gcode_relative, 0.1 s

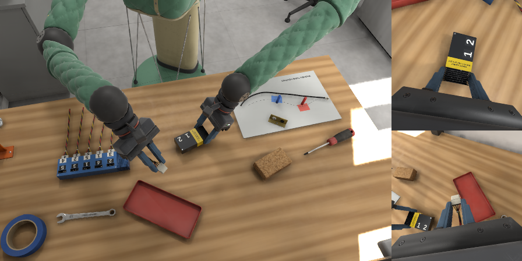R 885 384 155, 18 59 -79, 96 -27 2, 21. L 680 448 30, 40 -33 -86, -64 -77 0, 55. Camera 1149 578 860, -49 -16 -86, -35 94 2

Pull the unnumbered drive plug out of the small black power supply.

T1 G91 G1 X15.7 Y4.2 Z-1.7 A-0.1 B0.2 C0.0 S1.0
T2 G91 G1 X0.1 Y0.1 Z-2.8 A0.2 B0.3 C-0.2 S84.7
